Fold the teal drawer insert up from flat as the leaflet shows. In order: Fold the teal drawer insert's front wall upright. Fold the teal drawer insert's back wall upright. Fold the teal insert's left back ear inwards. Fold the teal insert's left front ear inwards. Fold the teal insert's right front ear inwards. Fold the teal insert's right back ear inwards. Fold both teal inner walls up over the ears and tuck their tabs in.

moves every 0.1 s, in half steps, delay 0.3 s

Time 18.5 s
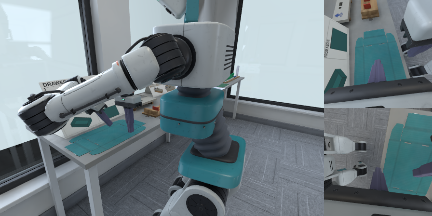C519 R464593436506600496419507558000e497533504 L435590452531584544581500442000e430538349

R496538502 L496538502
R493546502 L495546503
R495544503500502500500 L495544503
R496532502 L496532502
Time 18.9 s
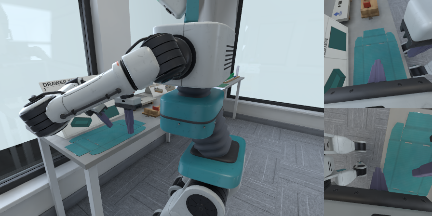C519 R463596436506600496419507558000e498534503 L434594452532584544581500442000e430538349

R499518502 L497520500
R500512500 L500514500
R500512500 L500514500
hold
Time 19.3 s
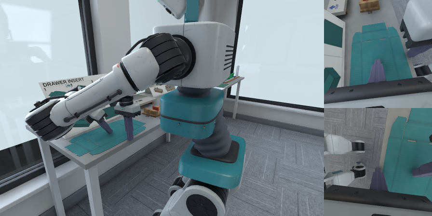C519 R462604437506600496419507558000e499537503 L433602453532584544581500442000e432542350

hold
R495508503 L500520500
R491504508 L502524501
R487504510 L503526500
R484504513
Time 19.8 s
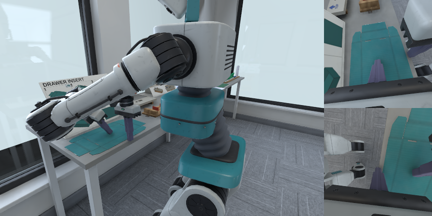C519 R462604437505600496419506558000e499537503 L433602453532584545581500442000e432542350

hold
hold
hold
R492500506
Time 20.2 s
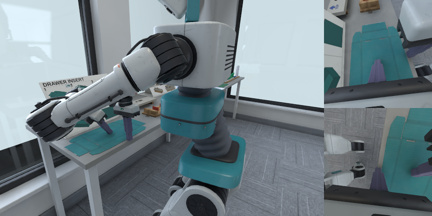C519 R461604438506600496419508558000e499537503 L433602453531583545581501442000e432542350

R491496508
R489490509502500501500
R487486510
R487484510 L504526498
R485482508
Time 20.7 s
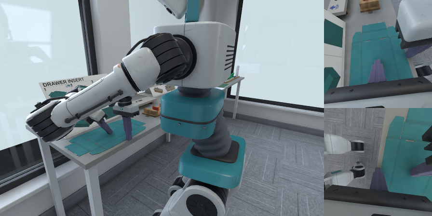C519 R460604438506600495419508558000e499537503 L433602453531584545581501442000e432542350

R484482510
R484482510 L504526495
R486484507
R488490505
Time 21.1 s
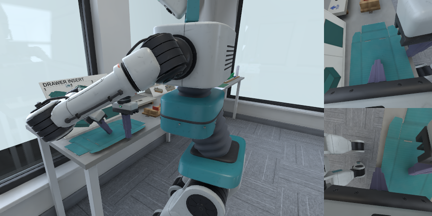C519 R460601439507600495419508558000e498535503 L433602453531583546581501442000e432542350

R490494505
R490496505
hold
hold
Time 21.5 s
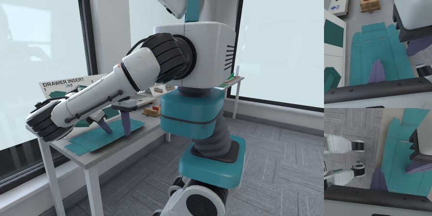C519 R459598439507600496419508558000e498534503 L433602453531583546581502442000e432542350

R508502494502500504500e504510498
R522510487503500505500 L505526497
R522526490502500504500
R511536499502500504500
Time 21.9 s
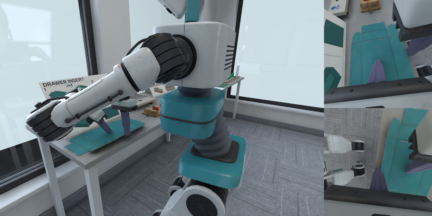C519 R459598440507600496419508558000e498534503 L433602453531583546581502442000e432543350

R498526506
R488512511
R485500511
R489492509
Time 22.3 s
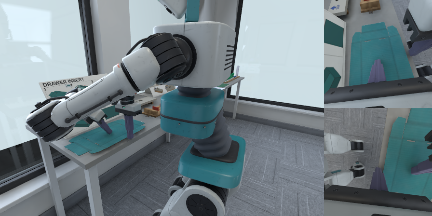C519 R462603438503600498419504558000e500537503 L433602453531583546581501442000e432542350

R492486506
R492482506
R488480511
R487478515496502505500
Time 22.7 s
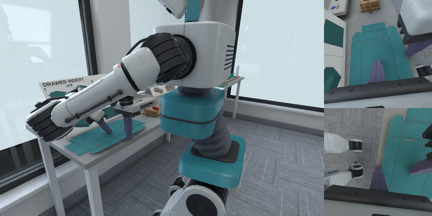C519 R460603440503600498419504558000e500537504 L433602453531583546581501442000e432542350

R486478522490502515500
R485480530485502521500
R485482537479502522500
R482486540478500520500
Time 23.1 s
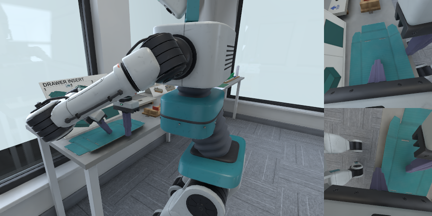C519 R459599441502600496419504558000e500535505 L433602453531583546581501442000e432542350

R481490541480502517500 L506526492
R478496539484502513500
R476506532491500508500
R472514526
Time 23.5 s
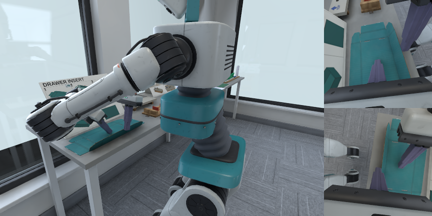C519 R456595446488598482418501558000e513536518 L433602454531583546582502442000e432542351

R476520522
R481524516
R488530511
R495532506
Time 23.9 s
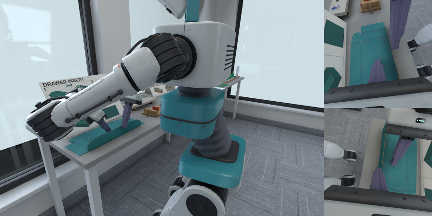C519 R451595453480594472418500558000e520536522 L433602454531583546582502442000e432542350

R500530503
R502530501
hold
R506526500
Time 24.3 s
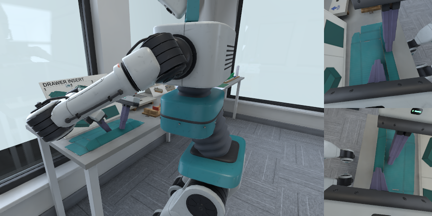C519 R448598455479594472419499558000e519537522 L433602454531583546582502442000e432542350

hold
hold
hold
hold
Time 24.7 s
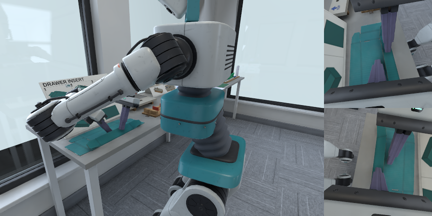C519 R447599455478594473419498558000e520538522 L433602454531583546582502442000e432543350

hold
hold
hold
hold
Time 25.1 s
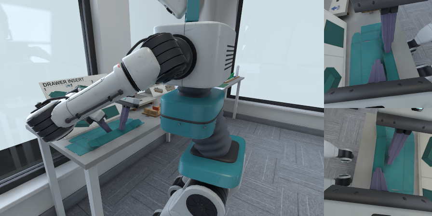C519 R447599456478594473419498558000e520538522 L433602454531583546582502442000e432543350

hold
hold
hold
hold
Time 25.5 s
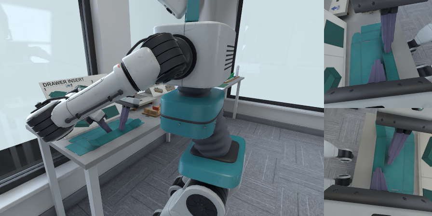C519 R447599456478594473419498558000e520538522 L433602454531583546582502442000e432543350

hold
hold
hold
hold
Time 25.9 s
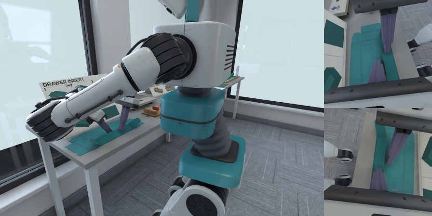C519 R447600456478594473419498558000e520538522 L433602454531583546582502442000e432543350

hold
hold
hold
hold
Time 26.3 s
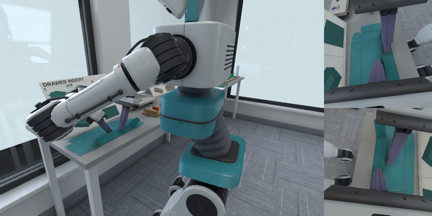C519 R447600456478594473419498558000e520538522 L433602454531583546582502442000e432543350

hold
hold
hold
hold
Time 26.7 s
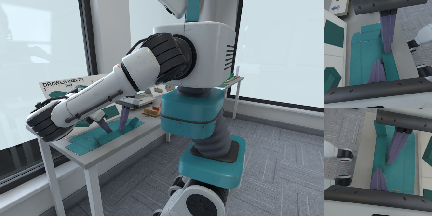C519 R447600456478594473419498558000e520538521 L433602454531583546582502442000e432543350

hold
hold
hold
hold
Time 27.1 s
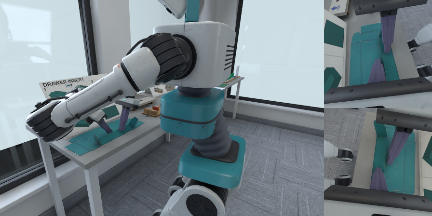C519 R447600456478594473419498558000e520538521 L433602454531583546582502442000e432543350

R513492498498498496500 L504518495
R521472497498494496500 L501512498
R525468492 L501510498
R530474483
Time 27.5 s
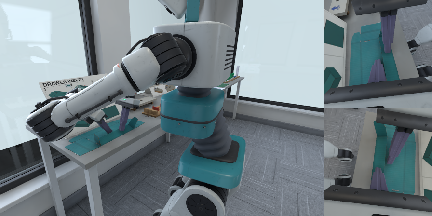C519 R447600456478594473419498558000e520538521 L433602454531583546582502442000e432543350

R532476475
R531476476 L503508497
R523484485 L510508495
R516496490 L516508490
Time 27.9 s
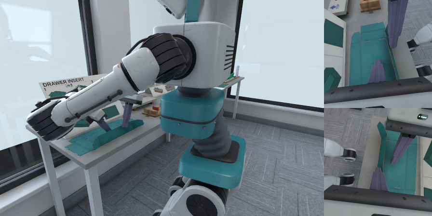C519 R453594454480594472417500556000e521536523 L433602454532584545581501442000e432542351

R519500490 L529508485498500499500
R523502488 L534508482
R521502491 L531508485
R514502493 L525508489
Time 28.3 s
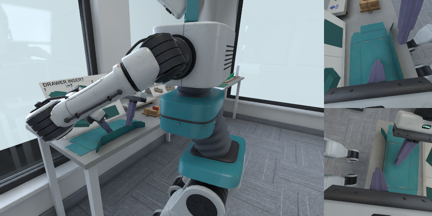C519 R458591450480594472417500556000e522535524 L434602453531584545581501442000e432542350

R508502496 L516508493
hold
L505508497
hold
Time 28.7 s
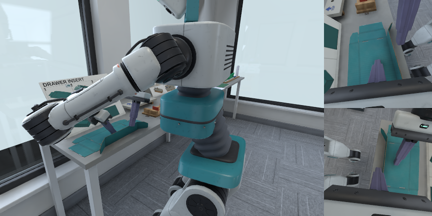C519 R462591448481594472417500556000e523536525 L440602451531584545582501442000e433543346

R494498500499500502500
R467484511488498508500 L504498498
R435474524477498515500 L496488502
R417494527476498516500 L467474517493496505500
R412526520480500514500 L441472529488492511500
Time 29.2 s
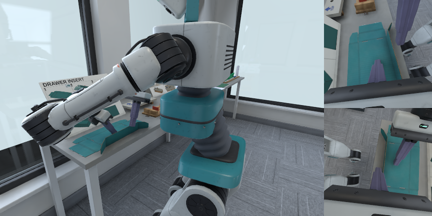C519 R462591448480594471417500556000e523536525 L440602450531584545582501442000e433543346

R426560513489500509500 L433484535483492517500
R448578506496500505500 L436498535476496522500
R473562501 L436502535475498523500
R492536501 L438502536476498522500
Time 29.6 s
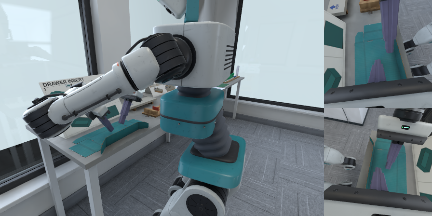C519 R446590452472585456416501555000e526538525 L433598453527587542583501444000e430539352

R500516500 L442504535476498522500
R501510498 L447508531477498525500
L457518526475498523500
L469524524476500519500
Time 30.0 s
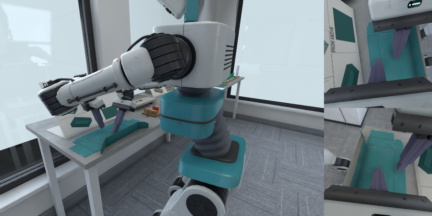C519 R438602453470584454416500555000e524543521 L419597461512596525584504446000e429532371

L486516514484500513500
hold
hold
hold
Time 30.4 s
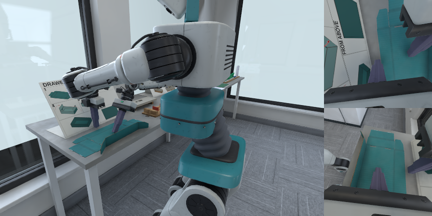C519 R438602453470584454416500555000e524543521 L410600467498600508584506446000e435526392

L499504502
R500512500 L500506500
R500514500 L501514498
R500516500 L500518497
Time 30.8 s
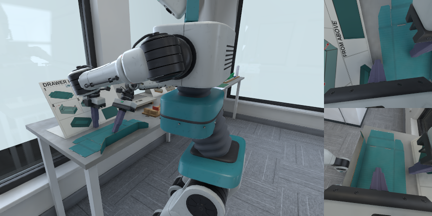C519 R438602453470584454416500555000e524543521 L409601468494600504584507446000e436526394

R500520500 L498514499
R500522500 L500508497
R500524500 L504506495
R500526500 L508506494500500500500
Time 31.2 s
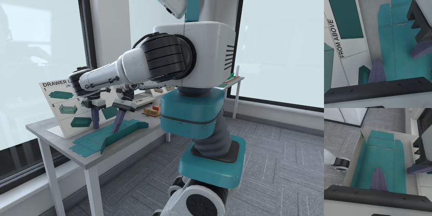C519 R438602453470583454416500555000e524543521 L410604467494600504584507445000e436527394

L512506492
L511506493
hold
hold
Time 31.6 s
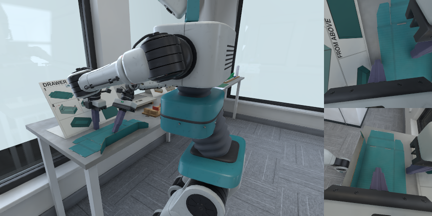C519 R438602453469583454416500555000e524544521 L410604467493600504584508446000e435527392

L508502494
L509498492
L512494492
R497502500500500500510 L496502502500500500500
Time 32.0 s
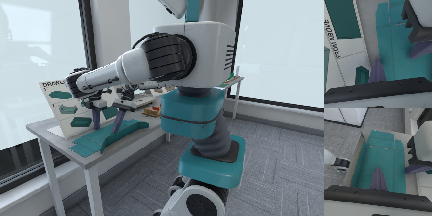C519 R438602453469583454416500555000e524544521 L411604466493600505583509446000e435528391

R497502500500500500505
hold
R501502498
hold
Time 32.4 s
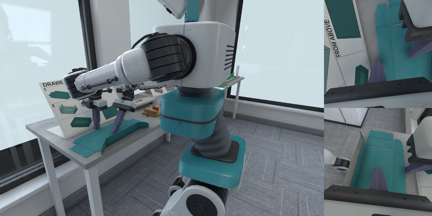C519 R438602453470583453416500555000e524544521 L411603466492600505584509446000e434528390

hold
R500514500 L500504500498500499500
R500524500 L502506501498498496500
R502528501 L504506498
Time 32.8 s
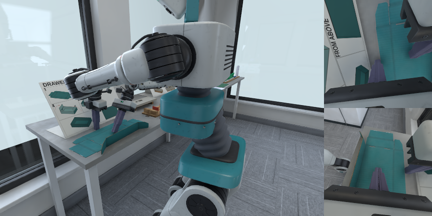C519 R438602453470583454416500555000e524544521 L411604466493600505584509446000e434528390

L507506495
L507506495
hold
hold
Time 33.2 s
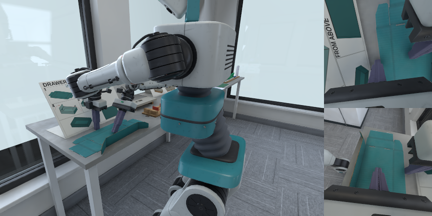C519 R438602453469582453416499555000e525544521 L411604466494600504584507446000e435527391

L508502494
L509498492
L512494492
L513490490
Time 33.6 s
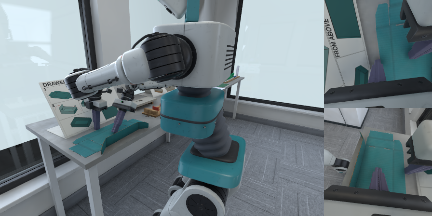C519 R438602453469582453416500555000e525544521 L411604466493600505584509447000e434528391

R497502500500500500500 L496504502500500500500
hold
hold
hold
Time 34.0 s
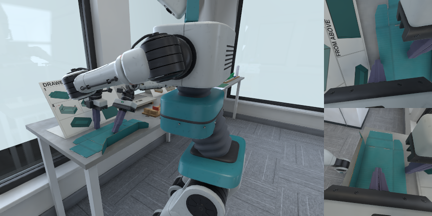C519 R438602453469582452416500554000e525544521 L412602465492600505584509447000e433527389

hold
R500506500 L493500502498500496500
R500508500 L490500502497498495500
R500512500 L496504502
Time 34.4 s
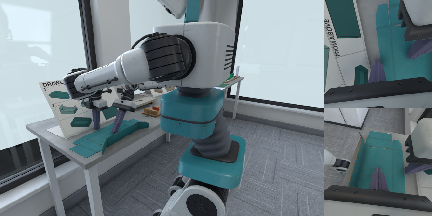C519 R438602453469582452416500554000e525544521 L411603466492600505584509447000e434528390

R500516500 L500510500
R500520500 L503508497
R500522500 L504504495
L508504494
